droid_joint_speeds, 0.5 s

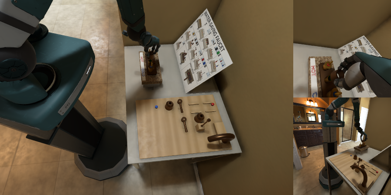R joints -60 48 121 -26 0, 294 437 181, -1 -1 -100, 50 86 -1, 27, tips 15 26 125, 24 68 126, 6 68 125. Torso joints 891. Base. Camera 408 -139 772, -10 46 -88, 97 26 2

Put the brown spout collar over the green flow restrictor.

[-0.01, 0.15, -0.09, -0.06, 0.00, 0.87, 0.000, 0.000, 0.000, 0.000, 0.000, 0.000, 0.000, 0.000, 0.000, 0.000, 0.000, 0.000, 0.000]
